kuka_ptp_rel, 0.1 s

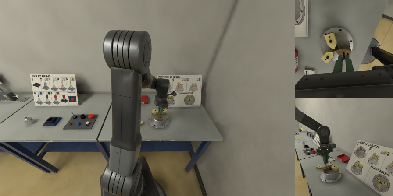R joints 40 29 95 0 56 -127, 350 -333 1003, 0 0 -100, -100 6 0, 9. Torso joints 489. Base. Camera -90 -36 1543, 72 -32 -62, -40 -92 0

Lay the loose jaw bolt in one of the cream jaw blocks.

PTP_REL {A1 -1.01, A2 -1.26, A3 -0.12, A4 0.02, A5 1.41, A6 2.75}
GRIP(0.0)
